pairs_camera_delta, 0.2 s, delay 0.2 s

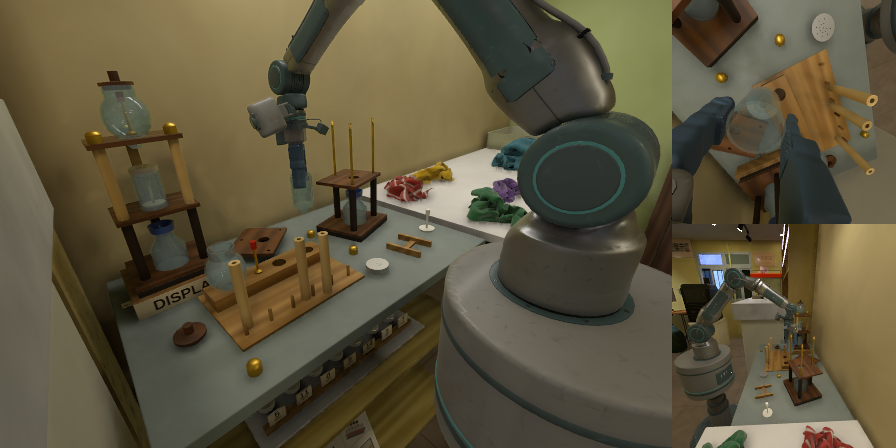R -94 -105 796, 7 95 30, 0 30 -95, 60. Base. Camera 453, -6 -91 -41

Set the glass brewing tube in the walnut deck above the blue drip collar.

position x=+58 y=-95 z=+66 rotation rx=+3.0 ry=+13.4 rz=+6.3 grip=-11
